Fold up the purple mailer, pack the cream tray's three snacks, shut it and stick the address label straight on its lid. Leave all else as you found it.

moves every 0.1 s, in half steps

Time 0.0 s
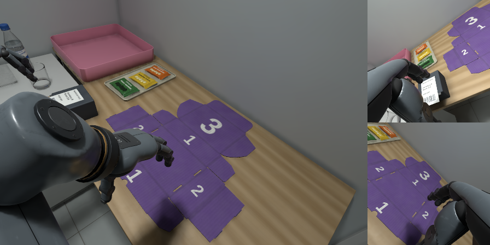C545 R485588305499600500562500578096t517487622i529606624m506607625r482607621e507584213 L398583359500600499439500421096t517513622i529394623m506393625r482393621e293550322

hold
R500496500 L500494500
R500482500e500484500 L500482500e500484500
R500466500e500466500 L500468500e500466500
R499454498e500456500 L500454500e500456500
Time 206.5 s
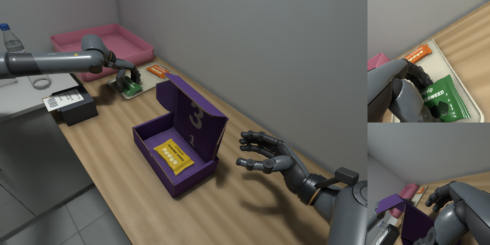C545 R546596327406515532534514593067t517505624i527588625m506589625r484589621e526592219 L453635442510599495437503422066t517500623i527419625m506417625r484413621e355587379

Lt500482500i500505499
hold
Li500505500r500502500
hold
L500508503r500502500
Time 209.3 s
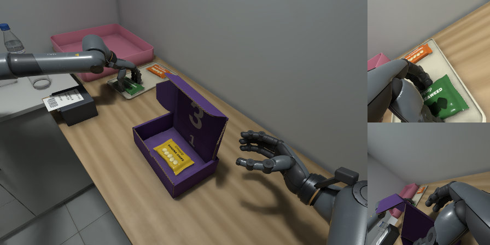C545 R546596327406515532534514593067t517505624i527588625m506589625r484589621e526592220 L454636443510599496437503422067t517498623i527416625m506414625r484414621e356588379

L500482500
L501462496m500504499r500501500
L506446477501504501500
L509442455
L513444434500506503500r500501500
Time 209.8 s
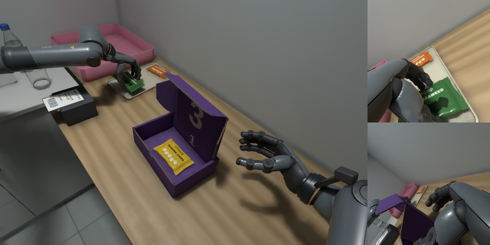C545 R546596327406515532534514593067t517505624i527588625m506589625r484589621e526592220 L455626438510599496436503423064t518496624i527418625m506412625r484412621e354584379

L516448419500508503500
L517454412500510503500t499487500
L517458410501510504500i500502500e487476499
L517460407501510504500m500507500e496478501
L517468407500508503500r500502500e499486501
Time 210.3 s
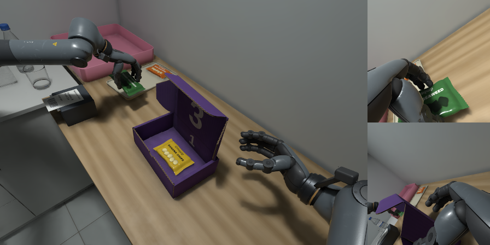C545 R546596327406515532534514593067t517505624i527588625m506589625r484589621e526592220 L459613414506600497429502429063t518494624i527419625m506411625r484411621e350578379

L517474404500508503500m500508499
L519480402500510503500r500502500
L523486404500510503500
L527490403500508503500
L533496405500508503500
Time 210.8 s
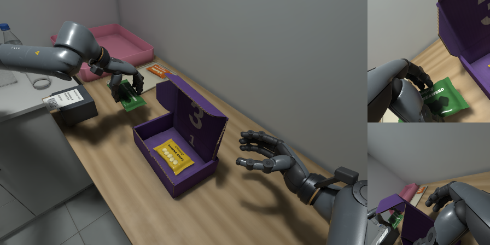C545 R546596327406515532534514593067t517505624i527588625m506589625r484589621e526592220 L465608387503600498424501435062t518494624i527420625m506411625r484411621e355579380

L539500408500508503500
L544500408500506503500
L550500411500506503500
L555504414499506501500
L561504417500506500500e598514502
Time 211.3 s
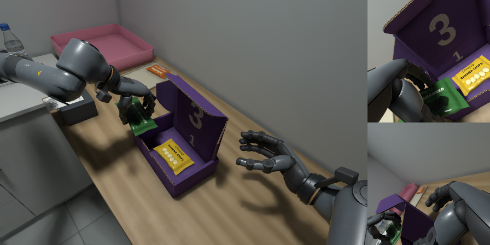C545 R546596327406515532534514593067t517505624i527588625m506589625r484589621e526592219 L477609363501600498420499440062t518494624i527420625m506411625r484411621e376586384

L567504420e603508496
L565504427500504500500
L541504453
hold
L499500501500500500500
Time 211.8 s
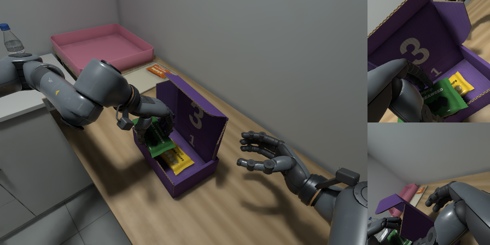C545 R546596327406515532534514593067t517505624i527588625m506589625r484589621e526592219 L490610348500600498419499442062t518494624i527420625m506411625r484411621e396588382

hold
hold
hold
L533508504
L562518509
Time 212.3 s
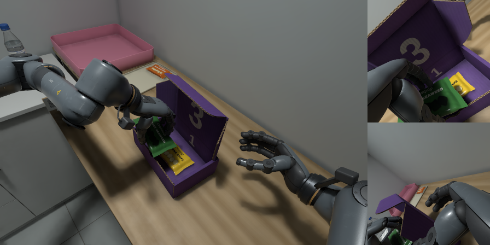C545 R545596327406515532534514593067t517505624i527588625m506589625r484589621e526592220 L492610348500600498419499442062t518494624i527420625m506411625r484411621e398588381

L565532512
L552544510
L531558506
L513566504
L506562503
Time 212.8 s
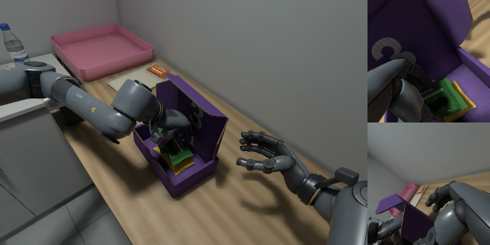C545 R546596327406515532534514593067t517505624i527588625m506589625r484589621e526592219 L504623350499600498419498442062t518494624i527420625m506411625r484411621e404592378

L501550501r500502500e492514497
L500534500t500493500i500498500m500505499r500501500
L499522501t499500500i501492500m500500499r500498500
Lt499505500i501488500m500496500r500497500
Lt499505500i501488500r500497500
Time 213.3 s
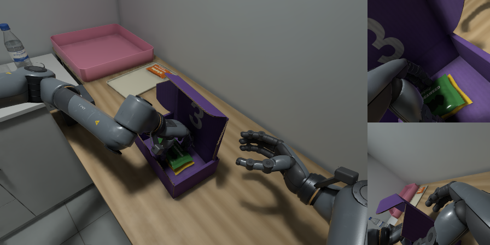C545 R545596327406515532534514593067t517505624i527588625m506589625r484589621e526592219 L504632350500600498419499442067t517495624i527413625m506410625r483409621e403595377

Li501492500
Li500495500
Li500499500
Li500502500
hold
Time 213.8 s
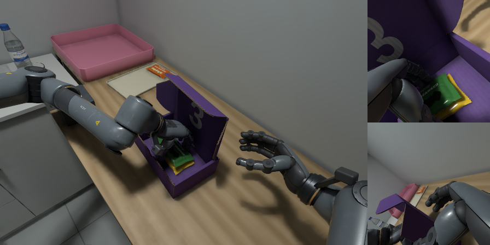C545 R546596327406515532534514593067t517505624i527588625m506589625r484589621e526592219 L504632350500600498419499442077t516500624i528406625m506407625r483407621e403595377

hold
Lm500500499
hold
hold
hold
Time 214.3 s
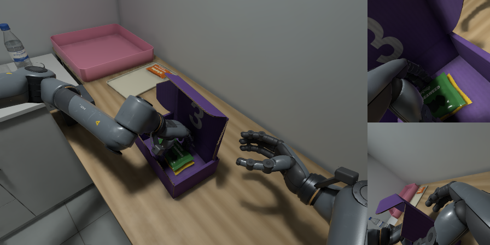C545 R546596327406515532534514593067t517505624i527588625m506589625r484589621e526592219 L504632350500600498419499442076t516500624i528407625m506407624r483407621e403595377

L500456500m500500501
L496416499
L480412497
L462430498
L441450508500498500500e458478520
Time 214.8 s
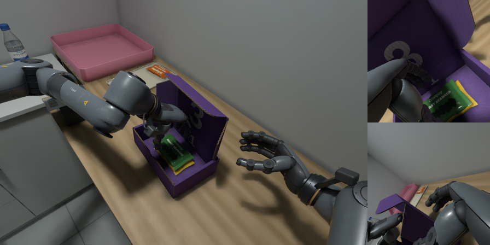C545 R546596327406515532534514593067t517505624i527588625m506589625r484589621e526592219 L500615350500600498419499442077t516500624i528407625m506407625r483407621e402589380

L424470520500496500500
L419482532500494500500
L421486542499492501500
L426490553500488503500
L430492563500486503500
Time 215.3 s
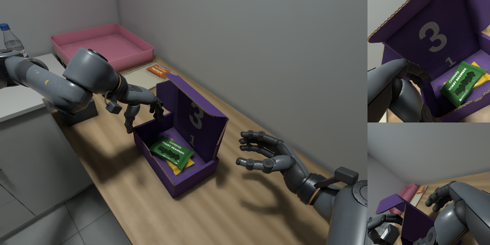C545 R546596327406515532534514593067t517505624i527588625m506589625r484589621e526592220 L479609360501600498423499436077t516500624i528407625m506407625r483407621e381586384

L435494570499484501500
L442496572500484500500e418472494
L463498545
L489498514
hold
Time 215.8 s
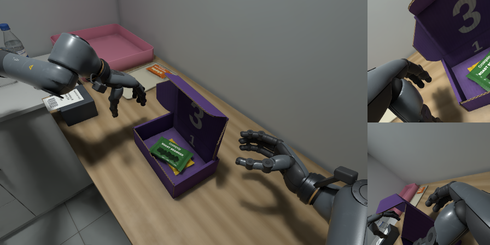C545 R545596327406515532534514593067t517505624i527588625m506589625r484589621e526592220 L467608373501600498429499429077t516500624i528407625m506407625r483407621e364582383

hold
hold
hold
hold
hold
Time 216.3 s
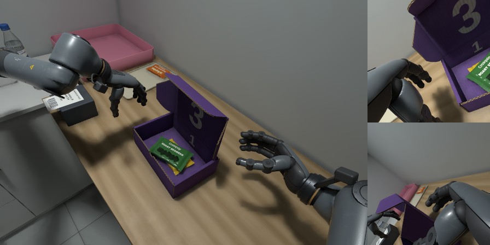C545 R546596327406515532534514593067t517505624i527588625m506589625r484589621e526592219 L468608373500600498429499429077t516500624i528407625m506407625r483407621e365582383

Re499496501 L500502500e499496499
R500500500e499490501 Le497490497
Re497484503 Le497484497
Re497482503 Le496482496
R500502500e496480504 Le496480496
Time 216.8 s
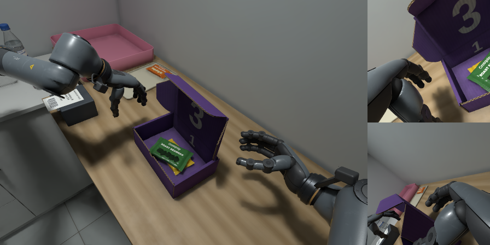C545 R546596327406515532534514593067t517505624i527588625m506589625r484589621e525589220 L468608373500600498429499429077t516500624i528407625m506407625r483407621e364579382

Re496478504 Le494478494
Re494476506 Le494476494
R500500500e494476506 Le494476494
Re494476506 Le497478494
Re496478504 Le497482494
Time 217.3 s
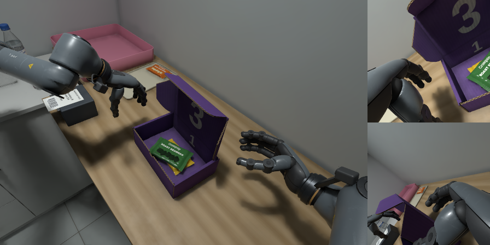C545 R546596327406515532534514593067t517505624i527588625m506589625r484589621e524583221 L468608373500600498429499429076t516500624i528407625m506407625r483407621e362572381

Re496484504 Le497484497
R500498500e497488503 L500498500e499488499
Re499492501 Le499492499
hold
hold
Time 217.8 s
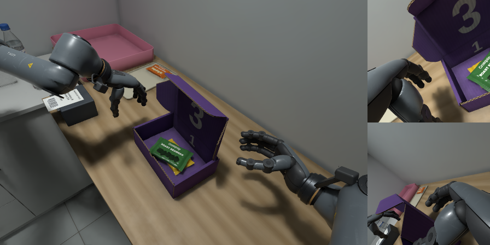C545 R546596327406515532534514593067t517505624i527588625m506589625r484589621e523580222 L468608373500600498430499429077t516500624i528407625m506407625r483407621e362569380

hold
R499498499
L499500499 B501500500
R497500497 L497500497
R497500497 L496500496 B502500500
R496500496 L496498496 B503500500
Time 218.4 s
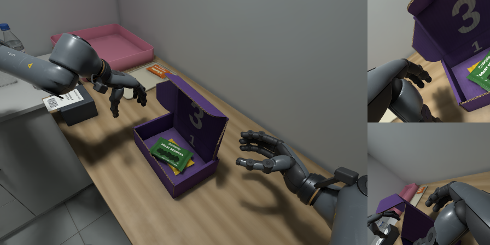C545 R545596327406515532534514593067t517505624i527588625m506589625r484589621e523580222 L467608373500600498429499429077t516500624i528407625m506407625r483407621e362570380

R494498494 L493498496 B504500500
R494500494 L493500496 B505500499
R493500493 L493500493 B505500499
R493500490 L494500491 B505500499
R492498491 L492500491 B506500500
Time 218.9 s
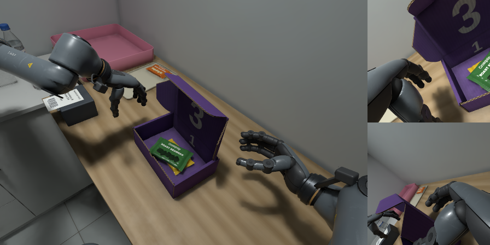C545 R546596327406515532534514593067t517505624i527588625m506589625r484589621e524580221 L468608373500600498429499429077t516500624i528407625m506407625r483407621e362569382

R490498493 L490500490 B507500500
R489500491 L490500490 B507500500
R490500490 L490500490 B507500500
R490500487 L489500489 B507500500
R490500487 L489500489 B508500500
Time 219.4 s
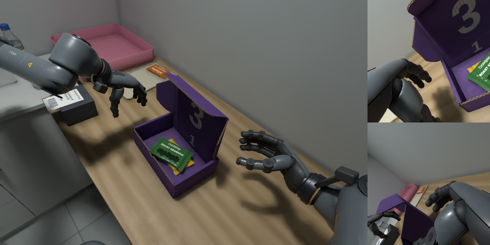C545 R546596327406515532534514593067t517505624i527588625m506589625r484589621e526580219 L468608373500600498429499429077t516500624i528407625m506407625r483407621e363569384

R489500489 L490500487e497538486 B508500499
R487498490 L490500487e502592465 B508500499
R487500487 L490500487e509622443 B508500500
R487498487 L487500487e516620431 B509500500
R489500489 L486500489e521608425 B508500500
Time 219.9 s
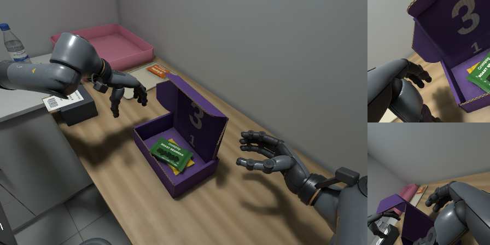C545 R545596327407515532534514593067t517505624i527588625m506589625r484589621e528579218 L468608373501600498429499429077t516500624i528407625m506407625r483407621e367591376

R489502489 L487502490e524594422 B508500500
R489500489 L489500489e528578424 B508500500
R489500489 L489500486e531566424 B508500500
R489500489 L490500487e531556424 B508500500
R489498489 L490500490e530546428 B507500500
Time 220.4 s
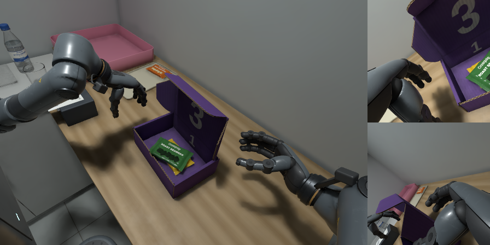C545 R546596327407515532534514593067t517505624i527588625m506589625r484589621e529579217 L468608373501600498429499429076t516500624i528407625m506407625r483407621e377613358

R492498491 L490500490e527536434 B507500500
R492500491 L490500490e527528436 B506500500
R492500491 L492500491e524522442 B506500500
R492500491 L493500490e524518448 B505500500
R493500493 L494500492e521514453 B505500500
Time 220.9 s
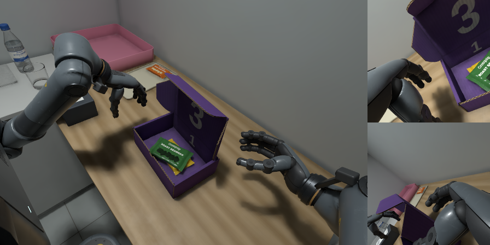C545 R546596327407515532534514593067t517505624i527588625m506589625r484589621e531578216 L468608373501600498429499429076t516500624i528407625m506407625r483407621e386621343

R494500494 L494500494e518510459 B504500500
R494498494 L494500494e516506465 B504500500
L496500496e514504472 B503500500
R497500497 L497500497e510502479
R497500497 L497500497e509500486 B501500500
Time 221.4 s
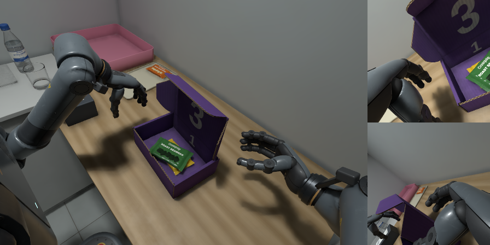C545 R546596327407515532534514593067t517505624i527588625m506589625r484589621e531578216 L468608373501600499429499429076t516500624i528407625m506407625r483407621e391622335

Le504500493
hold
hold
hold
hold
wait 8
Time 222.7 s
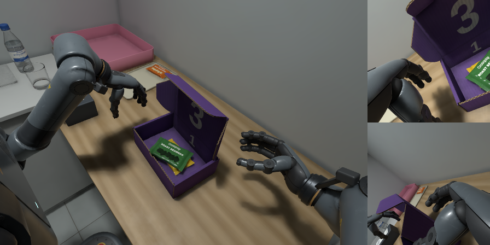C545 R546596327407515532534514593067t517505624i527588625m506589625r484589621e531578216 L468608373501600499429499429076t516500624i528407625m506407625r483407621e392623334

L483500542499500499500t500504500i500497500m500496500r500496500e501500499
L467500583499498496500e482496527
L460500599497498494500e467492547
L459500600497498494500e479492541
L466500599499498496500e486490540
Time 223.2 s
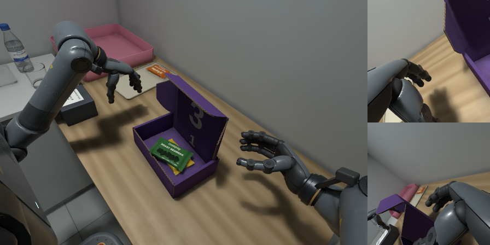C545 R546596327407515532534514593067t517505624i527588625m506589625r484589621e531578216 L460608393504600496430500428084t516504624i528404625m506403625r483403621e388621342

L473500595499498496500e490488541
L479502595499496496500
L487506595499496496500
L497506593500498497500
L506508591501498496500
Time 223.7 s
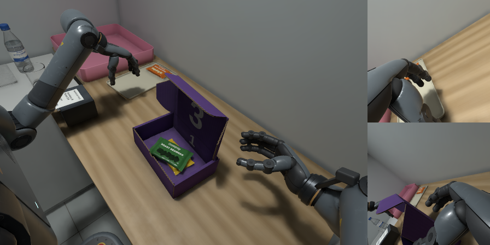C545 R546596327407515532534514593067t517505624i527588625m506589625r484589621e531578216 L456609419508600494432501427084t516504624i528404625m506403625r483403621e389618354

L515510592500498494500
L524512589499498496500
L532514589499498496500
L541516589
L547516586500498497500
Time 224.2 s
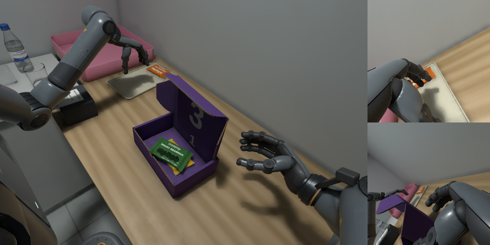C545 R546596327407515532534514593067t517505624i527588625m506589625r484589621e531578216 L463612444512599492433502426084t516504624i528404625m506403625r483403621e397610368

L551516585501496496500
L551516588501496496500
L551516585500498497500
L552518586499498496500
L548516582
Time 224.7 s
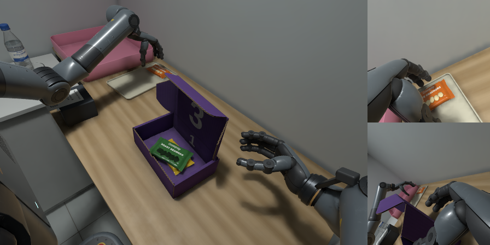C545 R546596327407515532534514593067t517505624i527588625m506589625r484589621e531578215 L477617468516598490434503424084t516504624i528404625m506403625r483403621e410596381

L530510550503498497500
hold
L501502499503500500500
hold
hold
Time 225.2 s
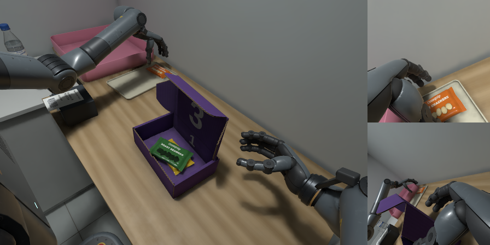C545 R546596326407515532534514593067t517505624i527588625m506589625r484589621e531578216 L480618474517598491435504424084t516504624i528404625m506403625r483403621e414590385

hold
hold
hold
L501500499
L501500499
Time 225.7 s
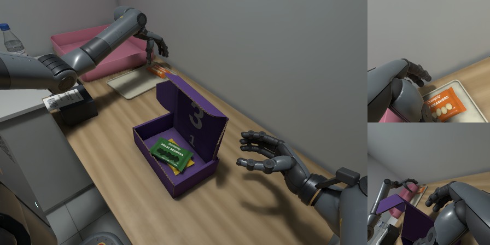C545 R546596327407515532534514593067t517505624i527588625m506589625r484589621e531578216 L481618474517598491435505424084t516504624i528404625m506403625r483403621e414590385

hold
hold
hold
Le490498504
Le470492516
Le456486521
